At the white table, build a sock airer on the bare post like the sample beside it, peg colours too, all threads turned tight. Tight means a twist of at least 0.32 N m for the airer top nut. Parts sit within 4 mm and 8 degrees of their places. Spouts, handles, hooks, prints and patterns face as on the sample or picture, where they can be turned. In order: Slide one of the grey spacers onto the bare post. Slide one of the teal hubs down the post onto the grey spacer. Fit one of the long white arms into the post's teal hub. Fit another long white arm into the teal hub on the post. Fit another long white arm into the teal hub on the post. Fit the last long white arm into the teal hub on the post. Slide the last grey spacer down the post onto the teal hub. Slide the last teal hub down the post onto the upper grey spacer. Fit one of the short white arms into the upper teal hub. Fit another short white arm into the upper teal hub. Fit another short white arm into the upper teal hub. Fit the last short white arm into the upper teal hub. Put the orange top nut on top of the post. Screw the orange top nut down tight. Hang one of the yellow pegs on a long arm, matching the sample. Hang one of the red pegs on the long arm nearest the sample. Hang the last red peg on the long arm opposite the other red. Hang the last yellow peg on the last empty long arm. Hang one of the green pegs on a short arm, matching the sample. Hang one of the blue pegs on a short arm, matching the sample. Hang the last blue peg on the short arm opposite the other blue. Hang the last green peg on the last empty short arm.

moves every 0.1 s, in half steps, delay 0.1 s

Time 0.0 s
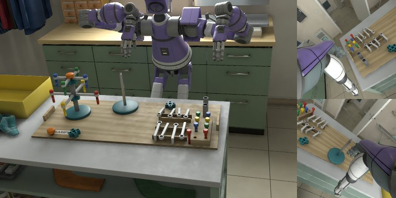C528 R461668696500600500471500404096t515488623i521606624m504606625r487607622e398632745 L571664653500600500529500596096t515512623i521394624m504394625r487393622e618664716

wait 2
Li501500500r500511501
Li502500500m501500500r500542494
Lm502500500r502564467
Li502500500r503553448
Lr503525455
Lr501504475
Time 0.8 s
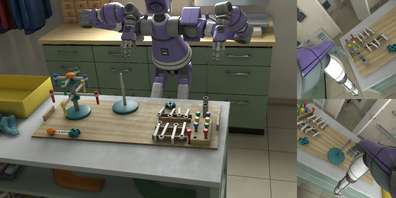C528 R461668696500600500471500404096t515488623i521606624m504606625r487607622e398632745 L571664653500600500529500596096t515512623i523394624m506394625r489456593e618664716

Lr500500491
Lr500500496
hold
R503502502502500497500
R508506506506502489500
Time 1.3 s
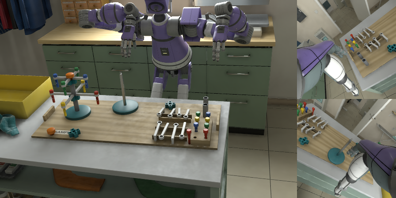C528 R461668696500600500471500404096t515488623i521606624m504606625r487607622e398632745 L571664653500600500529500596096t515512623i524395624m506394625r490460567e618664716

R513512512509504482500
R518514519513504475500
R526514522517504468500
R531512525519508462500e485520514
R536510532523512455500e482522517
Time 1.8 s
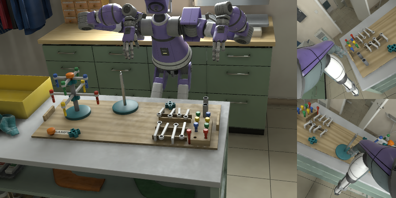C528 R466671700518598509470514406096t515488623i521606624m504606625r487607622e396636746 L571664653500600500529500596096t515512623i524395624m506394625r490460567e618664716

R541504538529514447500e480528520
R545496541534516441500e478534523
R546484542541520435500
R546468542544526431500
R544450538550530425500
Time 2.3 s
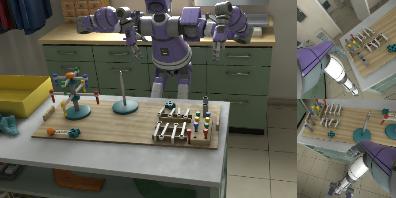C528 R479670711562573528474553419096t515488623i521606624m504606625r487607622e391643751 L571664653500600500529500596096t515512623i524395624m506394625r490460567e618664716

R536436532554532423500
R524420521562536419500
R510406507569540417500
R492394494576542414500
R471392479581542411500
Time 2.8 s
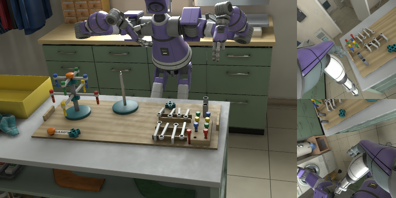C528 R488649717598501521507592462096t515488623i521606624m504606625r487607622e385653761 L571664653500600500529500596096t515512623i524395624m506394625r490460567e618664716

R447394461587544410500
R425404447588542411500
R405414437591540408500
R392436434590538410500
R381454432590536410500
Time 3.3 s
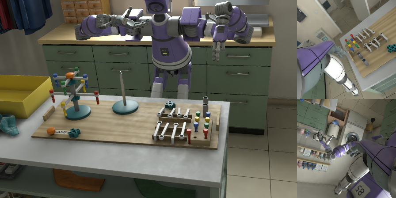C528 R473621705567438459572568515096t515488623i521606624m504606625r487607622e381660777 L571664653500600500529500596096t515512623i524395624m506394625r490460567e618664716

R385476437583534415500
R390494443578532418500
R395510454573534422500
R403520470566532432500
R409528482564532438500
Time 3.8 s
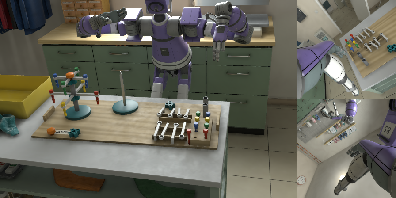C528 R441616687504464407599487510096t515488623i521606624m504606625r487607622e381660791 L571664653500600500529500596096t515512623i524395624m506394625r490460567e618664716

R415532497559530444500
R421540509558526449500
R430544520554522451500
R442544531551520451500
R456542539549518454500
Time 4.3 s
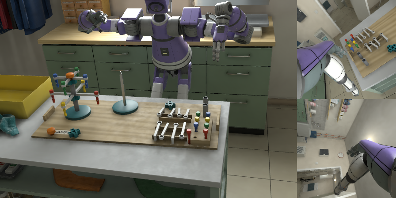C528 R419628687476523406578447467096t515488623i521606624m504606625r487607622e383656803 L571664653500600500529500596096t515512623i524395624m506394625r490460567e618664716

R465542547548516456500
R476540552547514457500
R484536555543510459500e519480544
R493532557539508464500
R501528556537506467500
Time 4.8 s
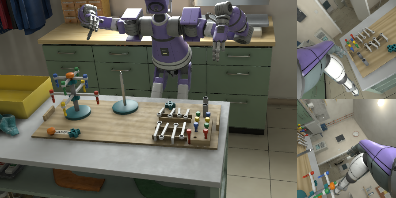C528 R410641700483567428549443434096t515488623i521606624m504606625r487607622e387652814 L571664653500600500529500596096t515512623i524395624m506394625r490460567e618664716

R507520555534504471500
R509516552530502473500e517484528
R511512548528500476500e517482528
R511508546524500481500
R511506538520500483500
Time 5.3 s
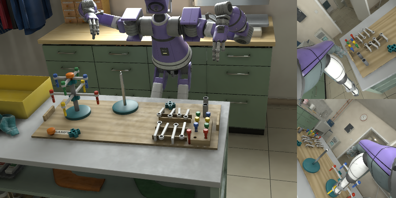C528 R413647715501587452534454418096t515488623i521606624m504606625r487607622e392648823 L571664653500600500529500596096t515512623i524395624m506394625r490460567e618664716

R512504531515500486500
R509502524513498490500e509490512
R507500518508498493500
R503500510505500496500
hold
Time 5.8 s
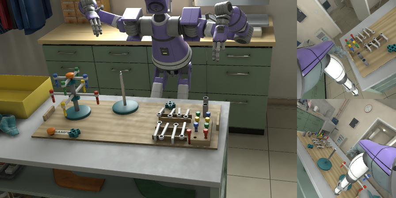C528 R415648723511592464530462412096t515488623i521606624m504606625r487607622e394646826 L571664653500600500529500596096t515512623i524395624m506394625r490460567e618664716

R500500500501500498500
hold
hold
hold
B505504501
B514510504
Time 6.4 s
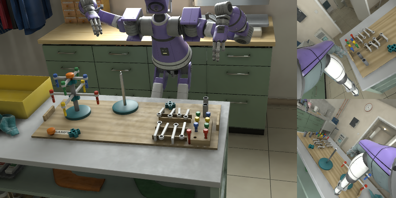C528 R416648723512593465529463412096t515488623i521606624m504606625r487607622e394646826 L571664653500600500529500596096t515512623i524395624m506394625r490460567e618664717

B525518506
B535525508
B542530510
B547534512
B549535512
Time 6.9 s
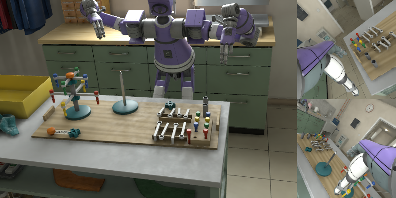C528 R423648706513593465531462413096t515488623i521606624m504606625r487607622e399646808 L579664639500600500526500596096t515512623i524395624m506394625r490460567e625664703

B549535512
B546533511
B541530511
B533524509
B525518506
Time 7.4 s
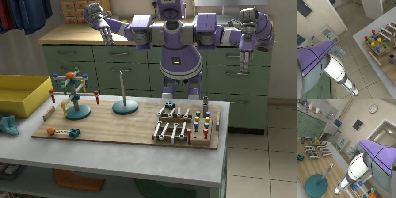C528 R436648673514593466535463414096t515488623i521606624m504606625r487607622e408646775 L596665613500600500522500597096t515512623i524395624m506394625r490460567e639664680

B514510503
hold
hold
hold
hold
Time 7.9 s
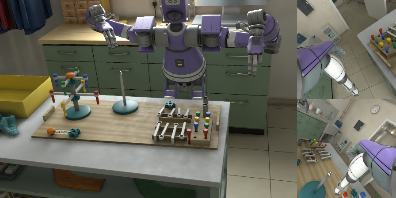C528 R440648665514593466536463414096t515488623i521606624m504606625r487607622e411646766 L601664606500600500521500598096t515512623i524395624m506394625r490460567e643664674

hold
hold
hold
R484518508t500501501i500499501m500498500r500498500 L487510508502508504500t500498500i500504501m500502500
R469536515t500507501i500493501m500493500r500493500 L471524516503516510500t500493501i500510501m500507500
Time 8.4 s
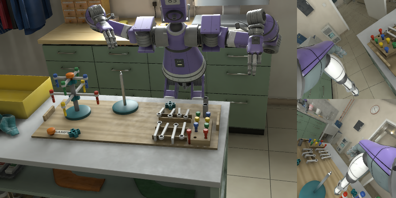C528 R440648665514593466536463414096t515488623i521606624m504606625r487607622e411646766 L601664606500600500521500598096t515512623i524395624m506394625r490460567e643664674

R461544519t500511501i500488501m500488500r500488500 L457538525503524512500t500489501i500514501m500512500
R468540516t500514501i500486501m500488500r500488500 L447544531504530515500t500485501i500512500m500512500
R480526510t500513500i500488500m500488500r500488500 L439552532507534518500t500487500i500511500m500512500
Rt500512500i500489500m500488500r500488500 L436556532510536520500t500488500i500511500m500512500
Rt500513500i500489500m500488500r500488500 L435556531510536520500t500487500i500512500m500512500
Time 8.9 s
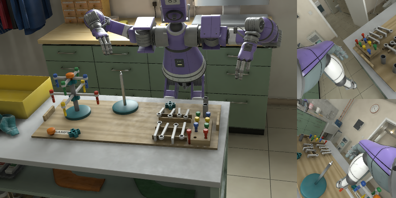C528 R433657669515593465536462415073t515503624i521590626m504592625r488592622e415648773 L589674613490599505542499591072t515496624i524411625m506408625r490460567e647660683

Rt500506500i500490500m500488500r500489500 L431558533511536518500t500487500i500511500m500512500
R498500499t500505500i500495500m500495500r500495500 L431558533512536517500i500505500m500510500
Rt500503500i500497500m500496500r500496500 L429560532512536517500t500498500i500504500m500505500
Rt500503500 L430562530514536515500t500498500m500504500
Ri500497500 L432562531515534514500t500493499i500506499m500504499r500499499e474568461
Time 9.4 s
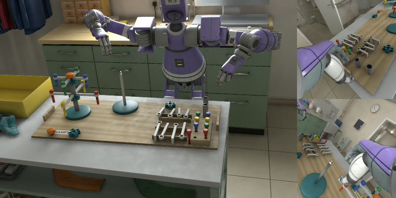C528 R433657668514593466536463414049t515514624i521578626m504579625r488579622e415648773 L571689622479596521569500572042t515481624i524424626m506424625r490460567e646665681

Rt501512498i500492499m500495499 L439560529516534512500t500499500i500501500m500501500e468562459
Rt500501500i500500499m500499500 L444558525514532511500t500500501e464562461
Ri500502500m500501500 L457550518511526508500t500502500
L472540511508518506500t500501500i500499500
Rm500501500 L487522508505510504500
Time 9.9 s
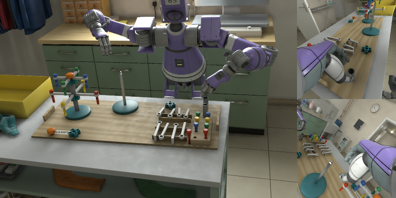C528 R433657668514593466536463414041t515519624i521575625m504576625r488577622e415648773 L555704629478589539587500550039t515480625i524427626m506426625r490459566e638681671

hold
L500500500
hold
L501502498
L501514498
L501526498
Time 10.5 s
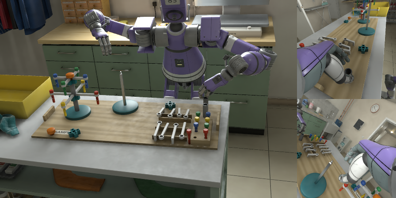C528 R433657668514593466536463414045t515517624i521577625m504577625r488577622e415648773 L554707630478588542589500546039t515480624i524426625m506426625r490459566e637684670

L500534500501500498500
L500534500t500497500i500503500m500503500
L500522500t500495500i500505500m500505500
L500510500t500495500i500505500
Lt500496500i500505500m500505500
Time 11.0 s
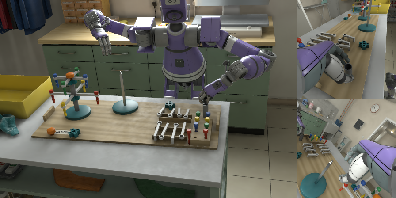C528 R433657668514593466536463414045t515517624i521577625m504577625r488577622e415648773 L554714630479588542589500546034t515478624i524429625m506428625r490459566e637686671

Lt500496500i500505500m500505500
Lt500496500i500505500m500505500
Lt500496500i500505500m500505500
Lt500496500i500505500m501505500
Lt500501500i500501500m501505500
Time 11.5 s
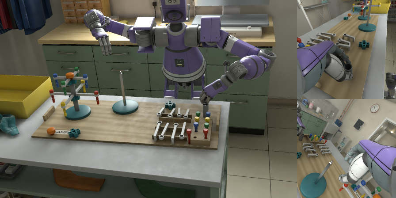C528 R433657668514593466536463414045t515517624i521577625m504577625r488577622e415648773 L554714630479588542589500546021t515472624i524436626m506436625r490459566e637686671

Lt500498499i500502499m500501499
Lt500492498i499504499m500502499
Lt501486497i499505499m499503498r500500497
Lt501485496i499506498m500505498
L500498500i499507498
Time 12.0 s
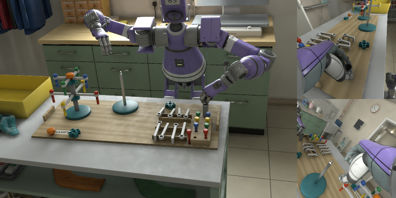C528 R433657668514593466536463414045t515517624i521577625m504577625r488577622e415648773 L554714630479588542589500546019t515471624i524438626m506437625r490459565e637686671

L494488501i499508497m500507497r500500497
L486474502
L465460507498502499500r500500497
L444452511
L424444516t502487497r500499497
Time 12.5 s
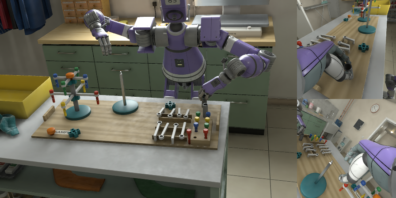C528 R433657668514593466536463414045t515517624i521577625m504577625r488577622e415648773 L551709630479588542589500546018t515471624i524438625m506438625r490459560e635686669

L412440517
L407440518
L407442518i498507498r500499498
L404442518
L404442518499502502500
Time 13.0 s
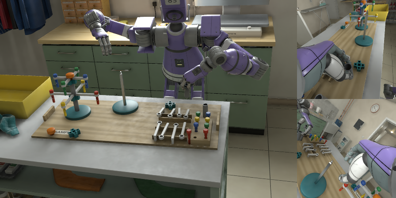C528 R433657668514593466536463414045t515517624i521577625m504577625r488577622e415648773 L529694634480589541589499545018t515471624i524438625m506438625r490458557e619688652

L404444518
L404444518
L401444519
L402444517500500500500
L401444519
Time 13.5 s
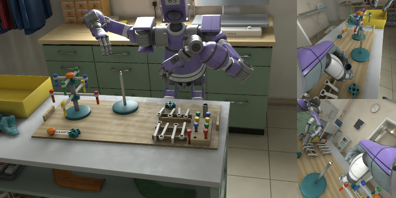C528 R433657668514593466536463414045t515517624i521577625m504577625r488577622e415648773 L504680639480589541590499544018t515471624i524438625m506438625r490458556e595682637

L404444518
L406446520499502502500
L404446518
L405446517499502502500
L404446518497502500500
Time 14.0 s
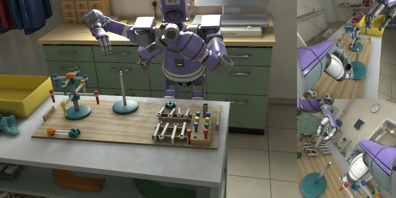C528 R433657668514593466536463414045t515517624i521577625m504577625r488577622e415648773 L478665643481589541590499543018t515471624i524438625m506438625r490458556e569669631

L410450518497504500500e416440515
L418460516498506499500e428442519
L429478515498506499500e448450519
L438496513497504500500e464452515
L456512509e484468508
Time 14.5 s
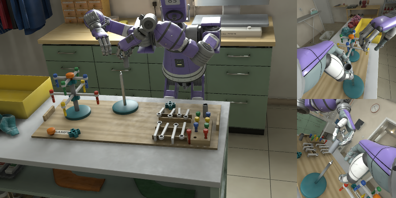C528 R433657668514593466536463414045t515517624i521577625m504577625r488577622e415648773 L456655648485590541592498539018t515471624i524438625m506438625r490458556e548654635

L474524505499502502500e500486503
L489516502e500492500
hold
R502504501500500500500 L501506498
hold
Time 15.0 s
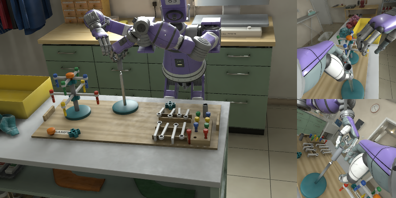C528 R433657668514593466536463414045t515517624i521577625m504577625r488577622e415648773 L449658649485590540593499537018t516471624i524438625m506438625r490458556e546650636

R500500500
hold
L500502500
L498506499498500496500
L497512500496500495500e502482501
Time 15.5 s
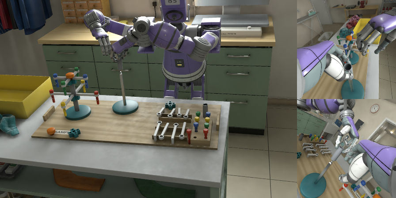C528 R433657668514593465536462414045t515517624i521577625m504577625r488577622e415648773 L449658649485590540593499538018t516471624i524438625m506438625r490458556e546649636

L497520500495500496500e507482500
L500526500e514490495
L501528498e514496495
L501532498e512498494
L500536500
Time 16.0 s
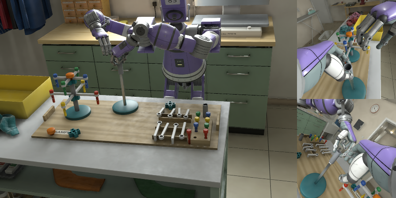C528 R433657668514593465536462414045t515517624i521577625m504577625r488577622e415648773 L449664649487592538593498538018t516471624i524438625m506438625r490458556e548647636

L500544500
L500558500
L500574500
L500578500
L500580500
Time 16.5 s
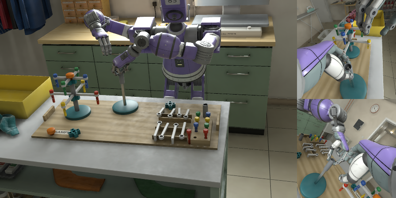C528 R433657668514593465536462414045t515517624i521577625m504577625r488577622e415648773 L449679649487592538593498538018t516471624i524438625m506438625r490458556e551653634

L500580500e510542497
L500582500t500486496i499507498m499506498r499499500e508542499
L500580500e507542500
L500580500e504542501
L500570497e503536502
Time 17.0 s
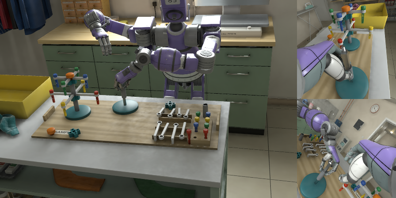C528 R433657668514593465536462414045t515517624i521577625m504577625r488577622e415648774 L449700649487592538593498538018t515471624i524438625m506438625r489457556e553665634

L501558498
L501532498
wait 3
Lt501493498i500503499m500503499
Lt499500500i500501500m500501500
L498498499t500501500i500499500m500499500
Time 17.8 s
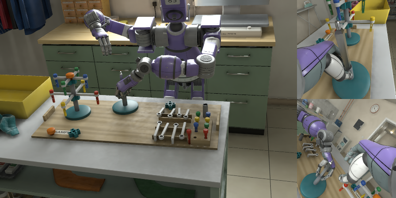C528 R433657668514593465536462414045t515517624i521577625m504577625r488577622e415648774 L449709649487592538593498538018t515471624i524437625m506438625r489457556e553671634

Lt500502500i500498500m500498500
L500500500t500502500i500498500m500497500
Lt500502500i500497500m500497500
L500496500t500507500i500491500m500491500r500502504
L500490500t500501500i499497500m500497500r501503506
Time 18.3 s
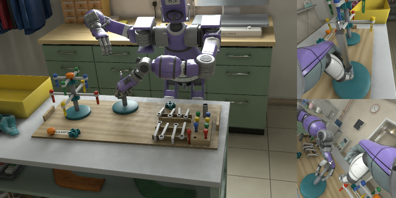C528 R433657668514593465536462414045t515517624i521577625m504577625r488577622e415648774 L449709649487592538593498538025t515474625i524434626m506434625r489457556e553671634

L501474498502498501500t500505500i499494500m501494500r501503507
L501462496502494501500t500508500i500491500m501491500r500501505
L508462483504492501500t500510500i500490500m500490500r500500504
L514470471506490502500t500507500m500493500
L529482464505488504500r500500502
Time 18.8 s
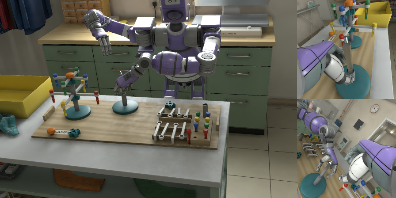C528 R433657668514593465536462414045t515517624i521577625m504577625r488577622e415648774 L450702647484591539591498541048t515485625i524421626m506422626r490460565e554668634

L545492469505488504500
L570500477505486504500e578504488
L586506489506486505500e596506492
L598512498508486503500
L604518505508486503500
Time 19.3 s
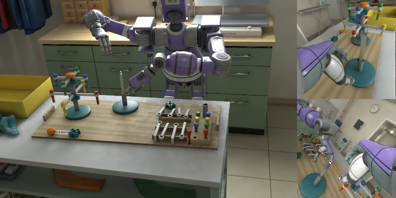C528 R433657668515593465536462415045t515517624i521577625m504577625r488577622e415648774 L466701641476588541585499552051t515486625i524420626m506420626r490460566e571669631

L605524506505486504500
L608530506506486505500
L602532504506486505500e613518536
L600538502506486505500e613514546
L593540502505486504500
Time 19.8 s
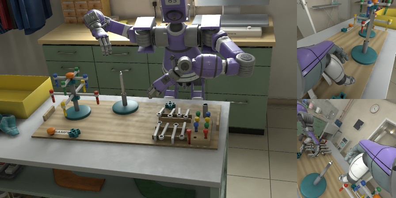C528 R433657668514593465536462415045t515517624i521577625m504577625r488577622e415648774 L493708642466585541577500563051t515486625i524420626m506420626r490460566e601675637

L583542502505488504500
L559538501505492504500
L539534501504494501500
L518522499
hold
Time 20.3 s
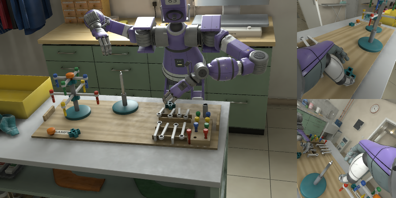C528 R433657668514593465536462415045t515517624i521577625m504577625r488577622e415648774 L509717643460582541571499570051t515486625i524420626m506420626r490460566e620678650

hold
hold
L500514500499500502500
L502528501
L502534501
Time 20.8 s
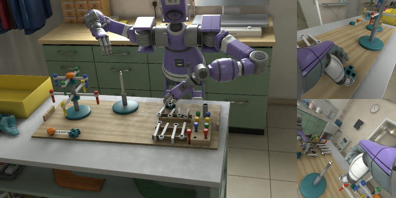C528 R433657668514593465536462414045t515517624i521577625m504577625r488577622e415648774 L509720643460582541571500570051t515486625i524420626m506420626r490460566e621679650

L500532500t500496500i500503500m500503500
L499522502t500494500i500505500m500505500
Li500505500m500505500
Lt500495500i500505500m500505500
L500500500t500495500i500506500m500506500
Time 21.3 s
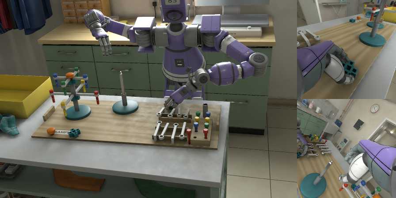C528 R433657668514593465536462414045t515517624i521577625m504577625r488577622e415648773 L509725643460582541571500570041t515481625i524425626m506425626r490460566e621682651

Li500506500m500506500
Lt500498499i500502499m500501499
Lt500492498i500502499m500502498r500500499
Lt501487497i499504499m500504498r500500497
Lt501486497i499506499m500506498
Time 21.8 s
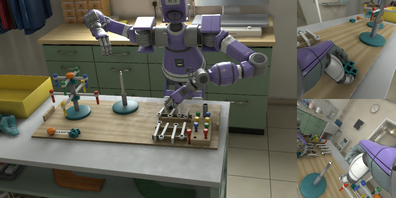C528 R433657668514593465536462414045t515517624i521577625m504577625r488577622e415648774 L509725643460582541571500570037t515480624i524427625m506427625r490460566e621682651

Lm499507498r500500497
Lt501488498i500507499r500500497
hold
L498496499r500500497
L494476501
L486452502r500499497
